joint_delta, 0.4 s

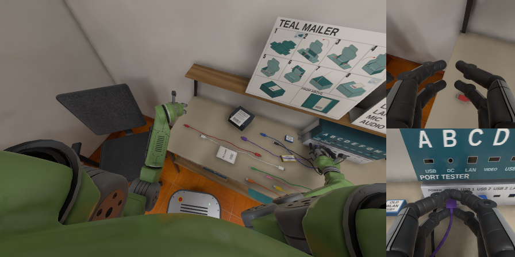R joints 67 -5 52 32 87 -57 19, 469 -662 57, 89 -28 -35, -30 -95 0, 0, tips 18 -5 145, 18 4 145, -18 12 147, -18 -10 147. L joints -7 -26 54 92 151 86 -110, 583 157 162, 74 -2 -67, -2 -100 1, 13, tips 18 15 146, 18 -14 147, -18 -14 147, -18 14 147. Torso joints 705. Base. Camera 97 8 737, 52 7 -85, 13 -99 0

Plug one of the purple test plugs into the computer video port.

R488524483490501516492500t500526483i500463471m500456468r500544468 L500502500498500500500499t500500501i500500500m500500500r500500500 B500500500
